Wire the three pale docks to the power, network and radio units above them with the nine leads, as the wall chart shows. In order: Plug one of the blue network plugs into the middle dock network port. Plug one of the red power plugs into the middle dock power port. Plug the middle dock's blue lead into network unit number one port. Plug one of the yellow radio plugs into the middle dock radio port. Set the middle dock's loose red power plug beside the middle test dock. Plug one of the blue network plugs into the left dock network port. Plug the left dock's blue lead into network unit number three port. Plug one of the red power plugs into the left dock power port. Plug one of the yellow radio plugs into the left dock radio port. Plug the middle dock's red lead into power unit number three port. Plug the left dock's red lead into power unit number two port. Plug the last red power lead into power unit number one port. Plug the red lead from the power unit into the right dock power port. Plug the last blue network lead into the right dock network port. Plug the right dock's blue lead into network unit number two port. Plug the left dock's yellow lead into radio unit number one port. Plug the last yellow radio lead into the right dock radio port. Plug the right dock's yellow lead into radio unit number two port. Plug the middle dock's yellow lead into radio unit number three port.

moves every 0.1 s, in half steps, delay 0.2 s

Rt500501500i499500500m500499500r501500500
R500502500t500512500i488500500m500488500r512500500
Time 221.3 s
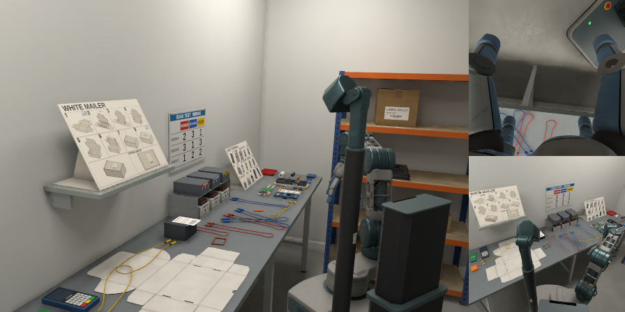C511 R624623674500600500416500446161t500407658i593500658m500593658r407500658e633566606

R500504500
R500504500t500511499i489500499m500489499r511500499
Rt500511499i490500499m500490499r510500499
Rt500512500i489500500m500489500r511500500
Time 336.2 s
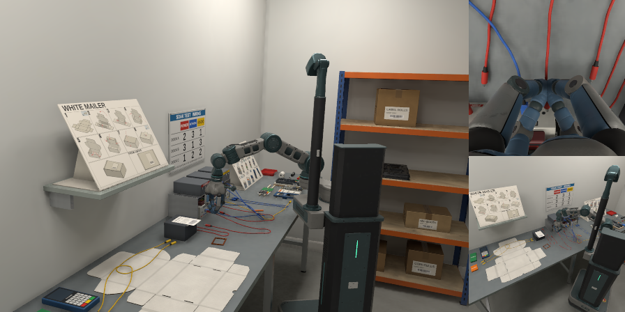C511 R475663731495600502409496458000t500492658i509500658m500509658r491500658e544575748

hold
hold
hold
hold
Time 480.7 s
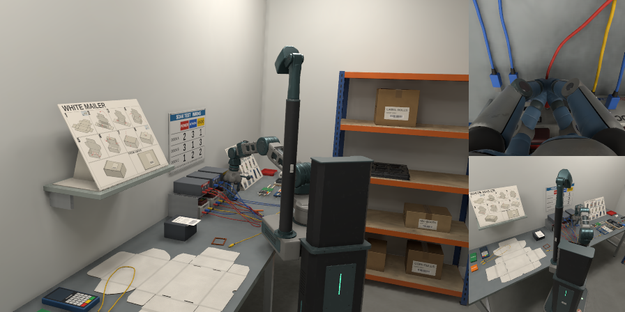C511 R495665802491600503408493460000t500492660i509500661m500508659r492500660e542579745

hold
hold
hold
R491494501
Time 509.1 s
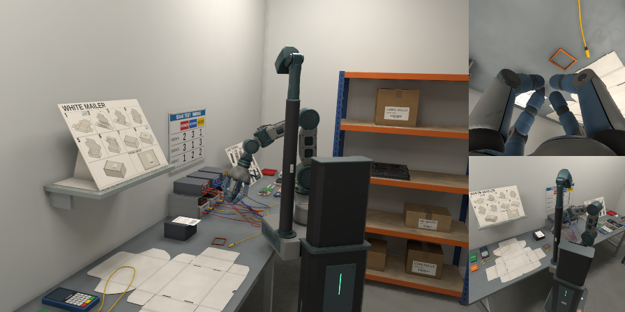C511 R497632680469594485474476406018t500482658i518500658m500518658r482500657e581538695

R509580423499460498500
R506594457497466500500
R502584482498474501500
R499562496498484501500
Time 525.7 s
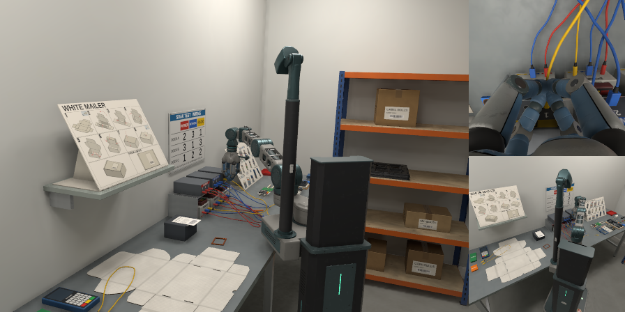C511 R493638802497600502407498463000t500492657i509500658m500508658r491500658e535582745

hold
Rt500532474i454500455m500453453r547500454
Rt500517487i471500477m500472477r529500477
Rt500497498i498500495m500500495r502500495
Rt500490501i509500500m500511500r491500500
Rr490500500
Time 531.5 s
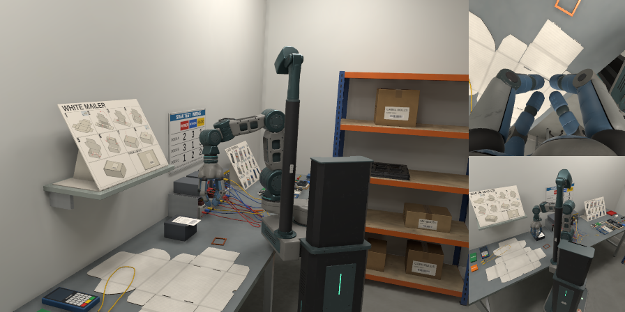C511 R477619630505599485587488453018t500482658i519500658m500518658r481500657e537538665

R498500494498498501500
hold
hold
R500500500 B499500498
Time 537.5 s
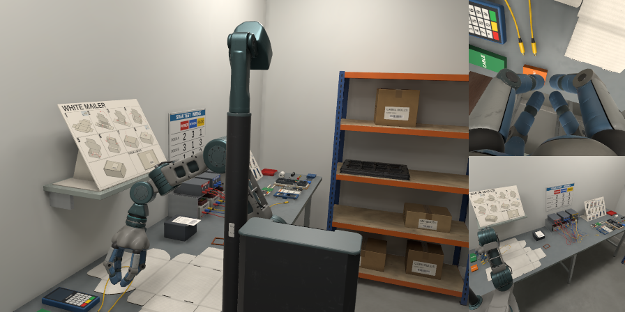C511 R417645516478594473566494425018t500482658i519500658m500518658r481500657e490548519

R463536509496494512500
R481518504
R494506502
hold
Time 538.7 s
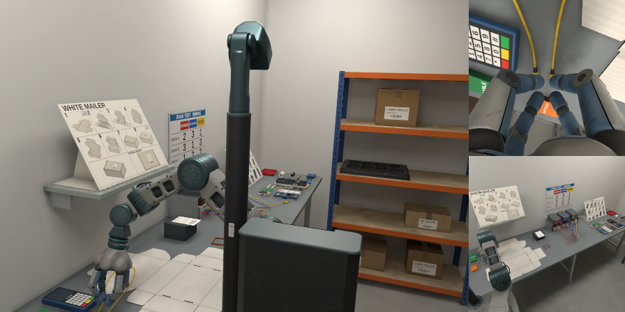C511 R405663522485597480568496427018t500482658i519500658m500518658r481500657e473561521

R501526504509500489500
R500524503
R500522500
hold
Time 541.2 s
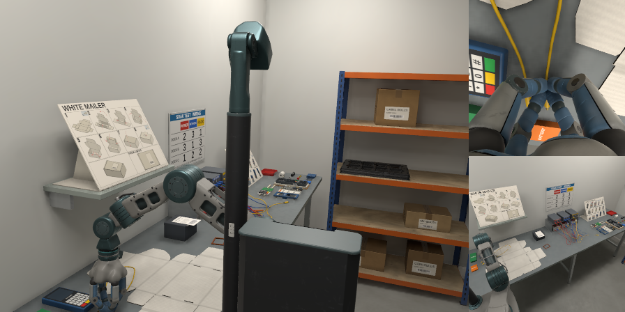C511 R405672524499600491567494426000t500490658i512500658m500509659r489500658e465568516

Ri494500497
Rt500512493i482500489m500482489r517500489
Rt500526482i463500471m500463471r537500472
Rt500536470i450500450m500450449r549500450
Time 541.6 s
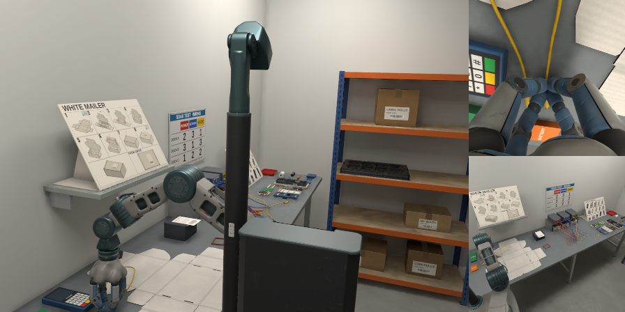C511 R405672524499600491567494426000t500490658i512500658m500510658r489500658e465568516

Rt500536470i450500449m500450448r550500449
R502498499
R509490496m500451448
R520480493
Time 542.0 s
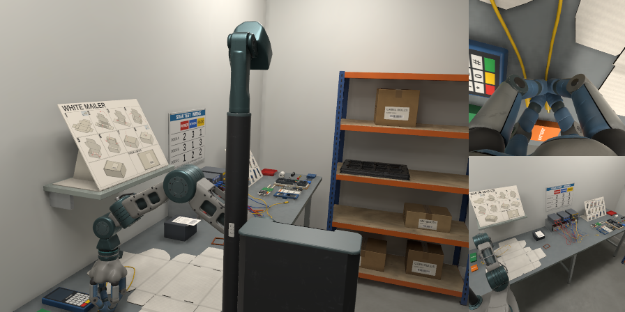C511 R405672524499600491567494426000t500492656i509500657m500508657r490500657e465568516

R523476491m500450448r550500449
R524476493
R521476492
R520478493t500536471
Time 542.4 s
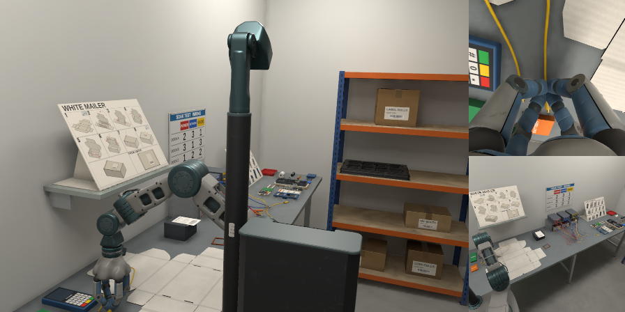C511 R409668522499600491567494426000t500492656i509500657m500508657r490500657e468564516

R512488496m500450447
hold
R500500500i450500449
hold
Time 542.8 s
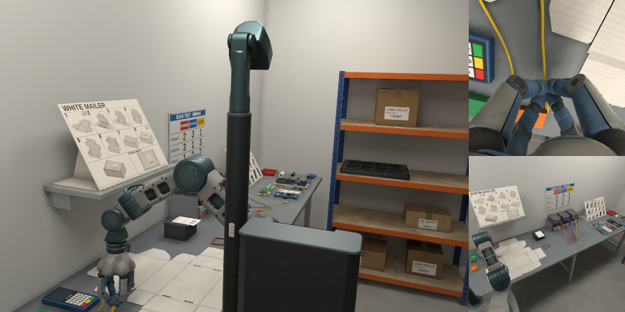C511 R412665521499600491567494426000t500493656i509500657m500508657r490500657e472560515

R504496499500504500500
R519484499500520500500
R535470497500536500500
R548460495500546500500
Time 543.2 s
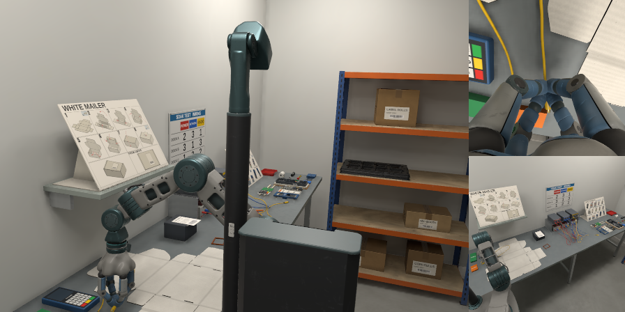C511 R413664521499600491565494424000t500493656i509500657m500508657r490500657e472560515

R551456496499550498500
R549452497499552498500e554454484
R548448498499554498500
R543444499499554498500
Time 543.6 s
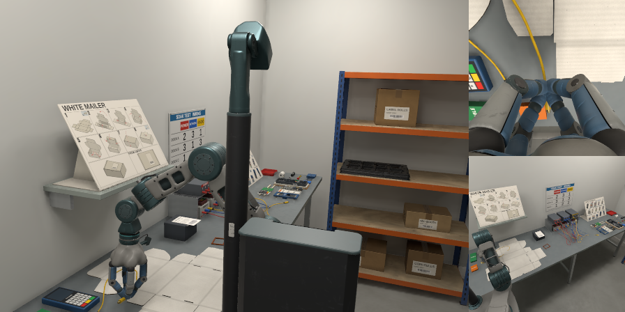C511 R423655521496600492535494407000t500493656i509500657m500508657r490500657e482551514

R542440504499552498500
R541436506498552501500
R540434504498552501500
R538434505498552501500
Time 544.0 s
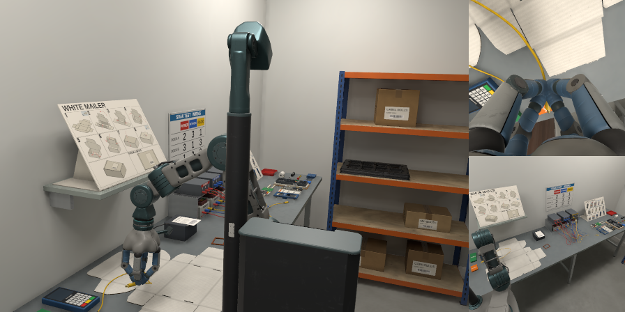C511 R432643521493600494497493400000t500493656i509500657m500508657r490500657e495543510

R537434508497554500500
R539432507498554501500
R541426506500552503500
R545418505498552504500
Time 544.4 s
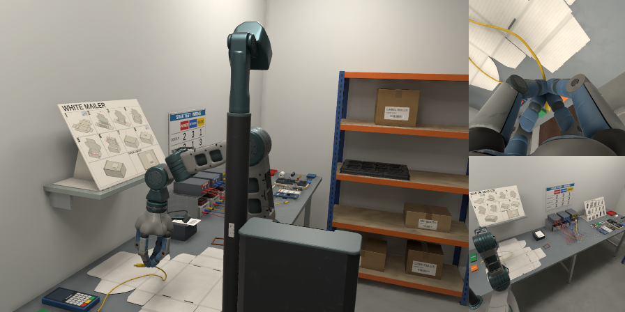C511 R440629522489599496458492409000t500493656i509500657m500508657r490500657e510538507

R550408504497550507500
R554396504500546510500
R556388502500538514500
R556386502502528516500
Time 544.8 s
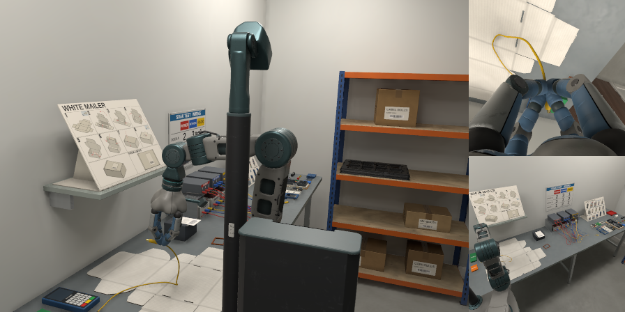C511 R450611523483598501428488431000t500493656i509500657m500508657r490500657e527538501

R556384502503518518500
R554384501505508521500
R554384501503504522500
R554384501503504522500
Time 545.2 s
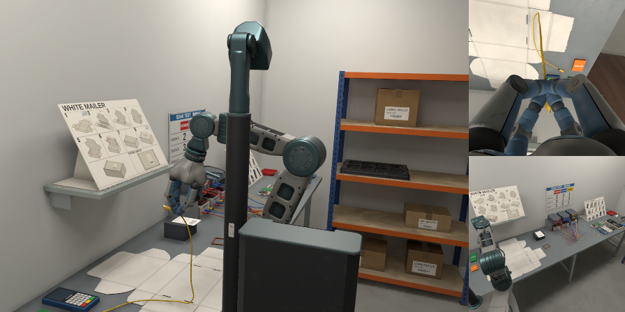C511 R461586524470595507419479446000t500493656i509500657m500507657r491500657e545542496

R553384499505504524500
R548386495506500523500
R544388496506498523500
R536396499506496523500
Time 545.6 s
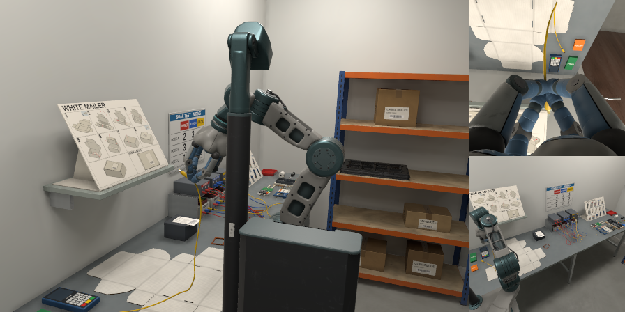C511 R472562524454588512422467447000t500493656i509500657m500507657r491500657e559543504

R528404498505494521500
R519410496505492521500
R513418498504492519500
R509436499504492517500
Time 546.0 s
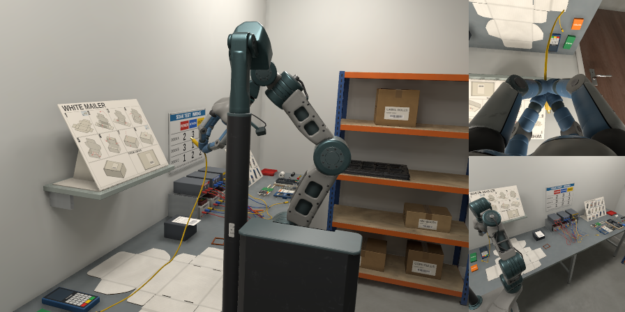C511 R479540523440579514429457444000t500493656i509500657m500507657r491500657e564543508

R504456499504494512500
R502478499
hold
hold
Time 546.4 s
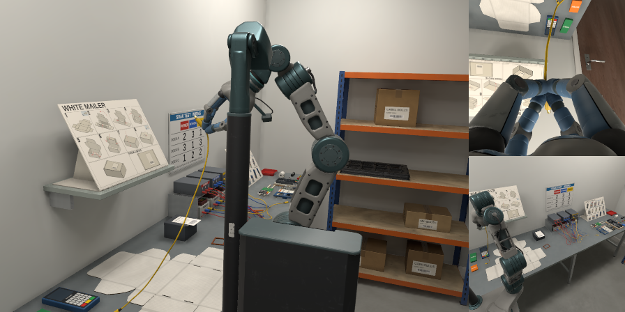C511 R481528523432572513437451440000t500493656i509500657m500507657r491500657e563542510

hold
hold
R500498500
hold
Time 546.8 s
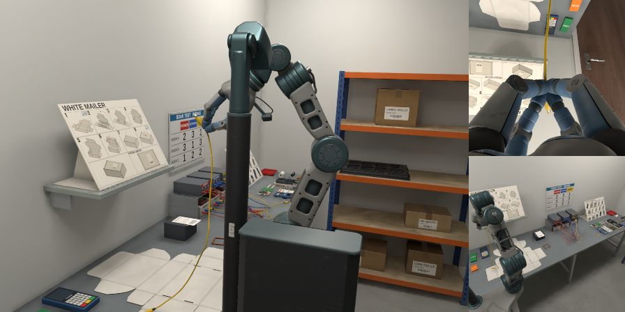C511 R481527523432572513437451440000t500493656i509500657m500507657r491500657e563542511

hold
hold
hold
hold
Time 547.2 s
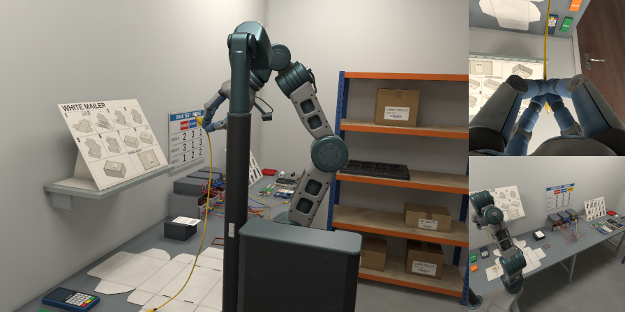C511 R481527523432572513437451440000t500493656i509500657m500507657r491500657e563542511

hold
hold
hold
hold
hold
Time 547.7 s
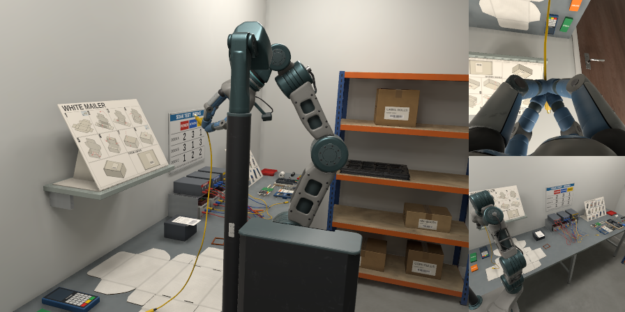C511 R481527523432572513437451440000t500493656i509500657m500507657r491500657e563542511

hold
hold
hold
hold
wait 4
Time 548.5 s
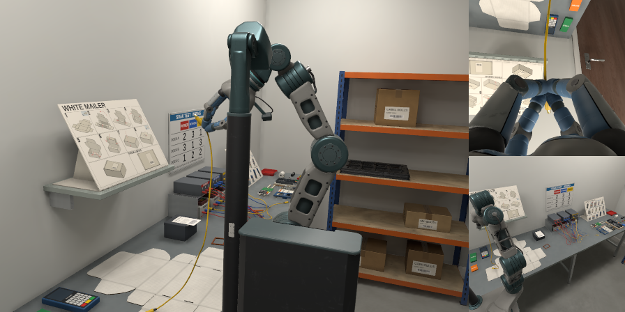C511 R481527523432572513437451440000t500493656i509500657m500507657r491500657e563542511

hold
hold
hold
B502500500
B506500500
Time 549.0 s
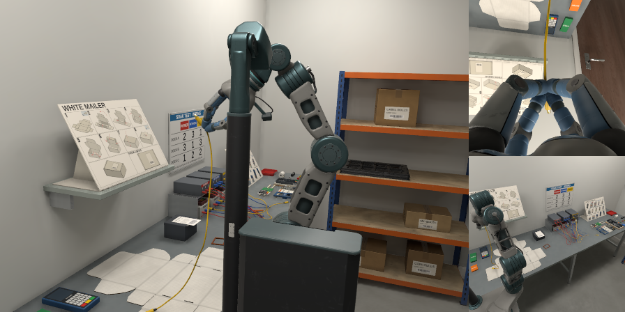C511 R481527523432572513437451440000t500493656i509500657m500507657r491500657e563542511

B511500500
B516500500
B520500500
B525500500
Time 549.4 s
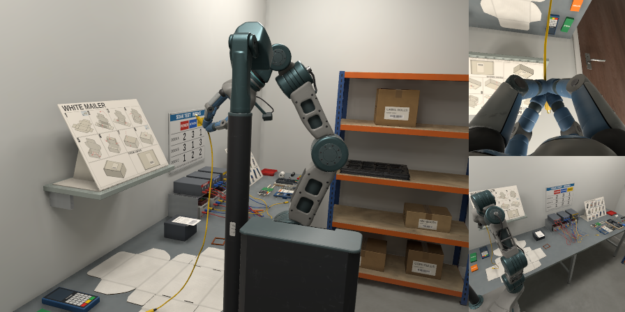C511 R482527525432572513437451440000t500493656i509500657m500507657r491500657e564542513

B530500500
B535500500
B539500499
B543500499
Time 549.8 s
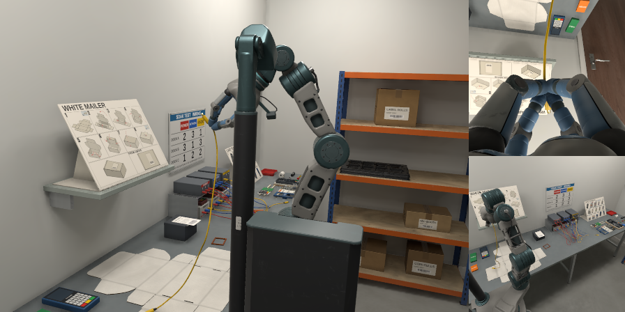C511 R485527535432572513437451440000t500493656i509500657m500507657r491500657e567542523

B547500500
B551500500
B554500500
B557500499
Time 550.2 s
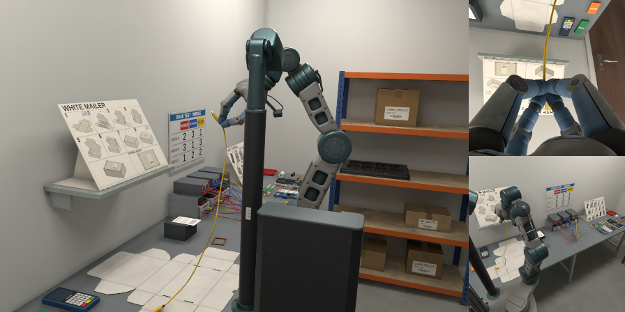C511 R492527553432572513437451440000t500493656i509500657m500507657r491500657e574542541

B561500499
B564500499
B566500500
B567500500
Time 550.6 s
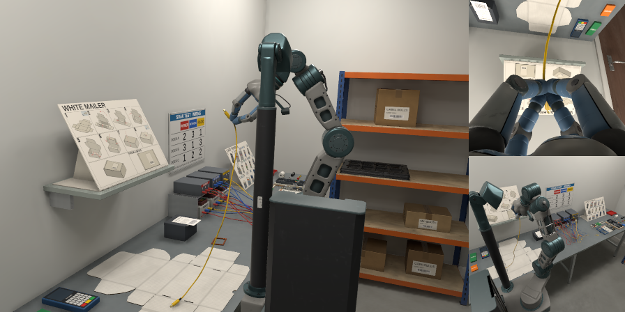C511 R501527577432572513437451440000t500493656i509500657m500507657r491500657e583542564

B569500500
B571500499
B573500499
B573500499
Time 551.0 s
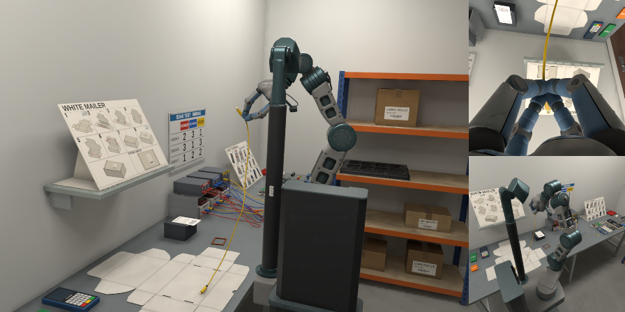C511 R511527605432572513437451440000t500493656i509500657m500507657r491500657e593542592

B573500500
B574500500
B574500500
B573500499
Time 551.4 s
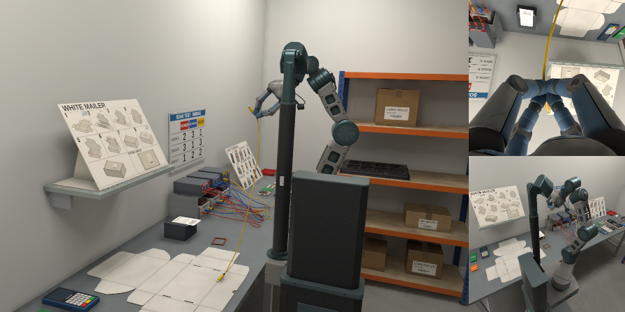C511 R522527635432572513437451440000t500493656i509500657m500507657r491500657e604542622

B572500499
B571500499
B570500500
B568500500
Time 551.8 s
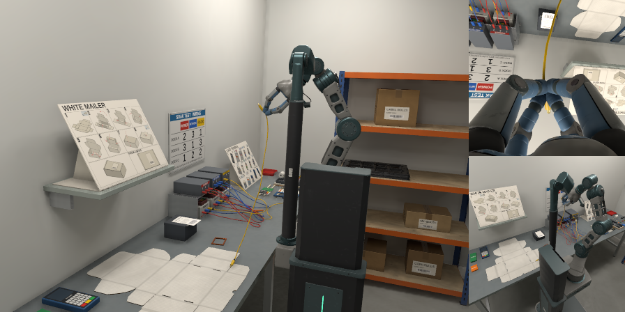C511 R534527666432572513437451440000t500493656i509500657m500507657r491500657e616542653

B566500500
B564500499
B561500499
B557500499
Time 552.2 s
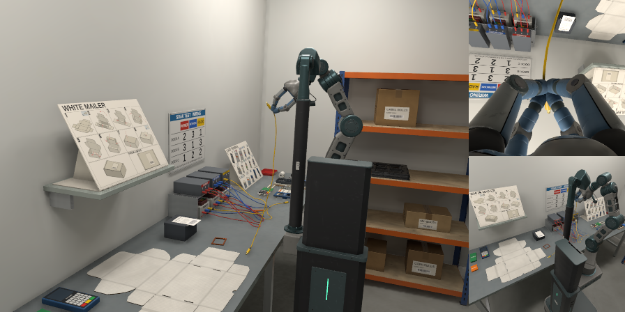C511 R544527694432572513437451440000t500493656i509500657m500507657r491500657e626542681

B554500500
B551500500
B547500500
B543500500
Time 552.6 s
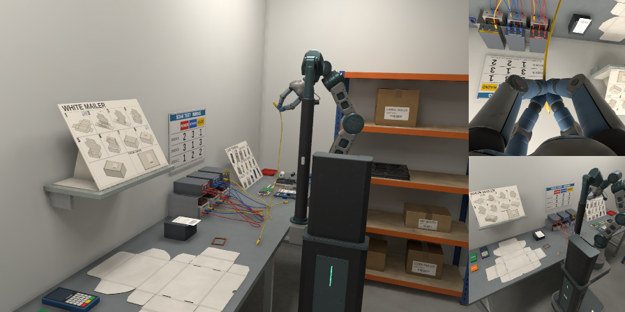C511 R554527718432572513436451440000t500493656i509500657m500507657r491500657e635542705

B539500500
B535500500
B531500499
B526500499
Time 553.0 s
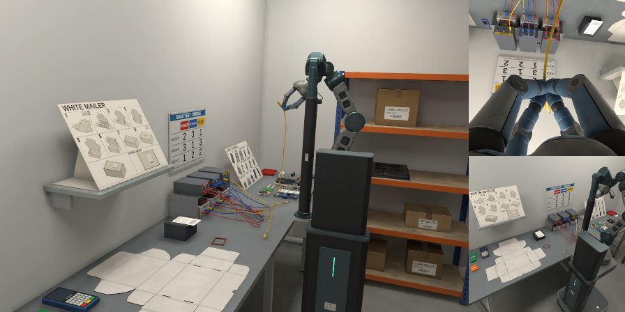C511 R561527737432572513436451440000t500493656i509500657m500507657r491500657e642542723

B521500500
B516500500
B511500500
B507500500
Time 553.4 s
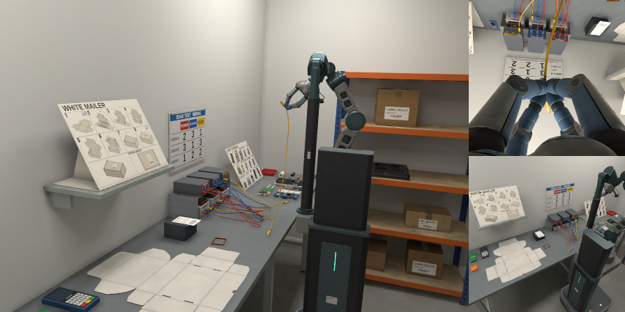C511 R565527748432572513436451440000t500493656i509500657m500507657r491500657e646542735

hold
B501500502
B502500505
B503500508
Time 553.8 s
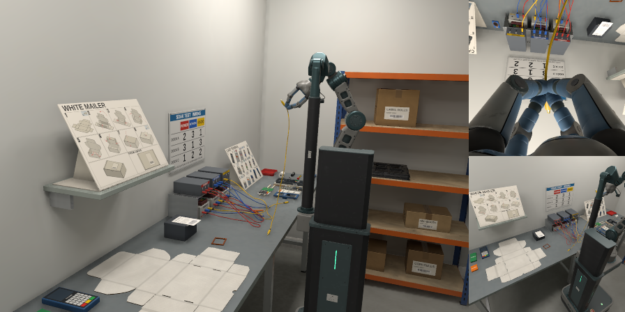C511 R566527751432572513436451441000t500493656i509500657m500507657r491500657e648542738

B505500510
B506500511
B507500513
B508500514
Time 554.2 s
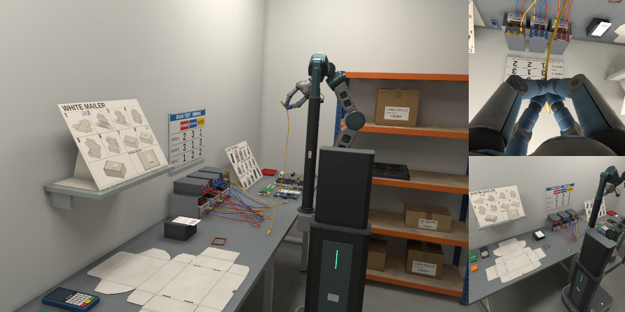C511 R565527751432572512438451439000t500493656i509500657m500507657r491500657e647542739

B509500516
B509500516
B510500517
B510500517
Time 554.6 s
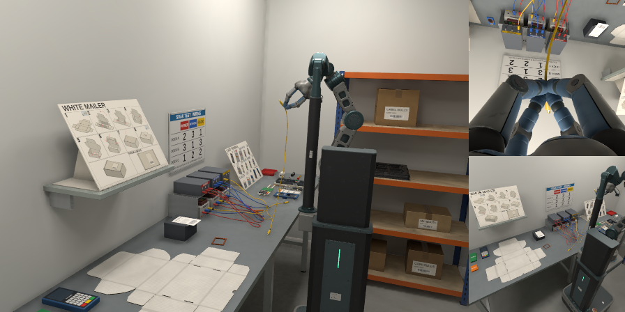C511 R564527751431572509440451437000t500493656i509500657m500507657r491500657e646542743

B509500517
B509500515
B509500514
B508500513
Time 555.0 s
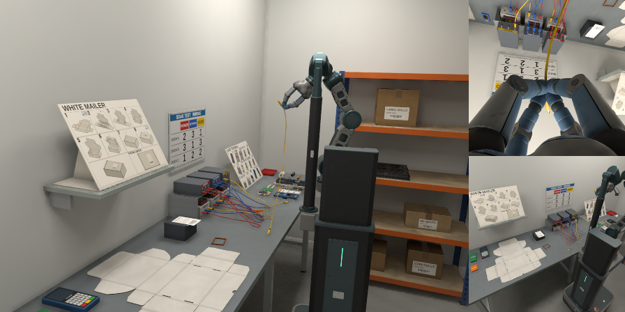C511 R562527752431572506444451434000t500493656i509500657m500507657r491500657e645542748

B506500512
B505500510
B504500507
B503500505
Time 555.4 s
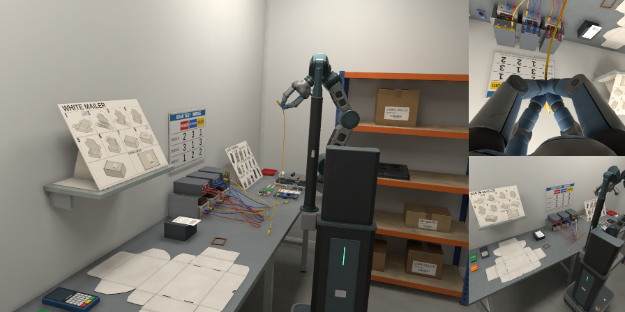C511 R560527753431572503446451431000t500493656i509500657m500507657r491500657e643542752

hold
B501500501
B502500502
B503500504
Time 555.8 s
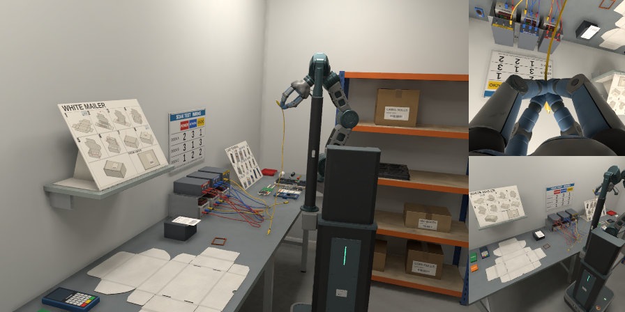C511 R560527753431572502447451430000t500493656i509500657m500507657r491500657e643542753

B504500507
B505500510
B506500512
B507500513
